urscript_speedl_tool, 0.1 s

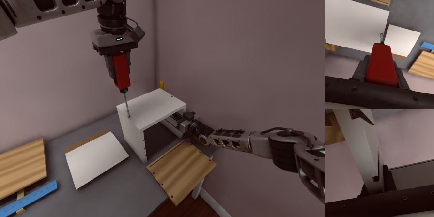R 59 451 558, -64 -3 76, -76 -1 -65, 15. L -137 177 424, -10 99 13, -76 1 -65, 42. Base. Head -10 38. Camera 1352, 0 61 79, 100 0 0

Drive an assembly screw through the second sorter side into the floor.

speedl(in_tool([0.000, 0.000, 0.000, 0.00, 0.00, 0.00]), a=5) # right
rq_move(255) # right
speedl(in_tool([0.003, 0.000, 0.010, 0.00, 0.00, 0.00]), a=5) # left
rq_move(182) # left
set_base([0.000, 0.000, 0.00])
set_head([0.00, 0.00])
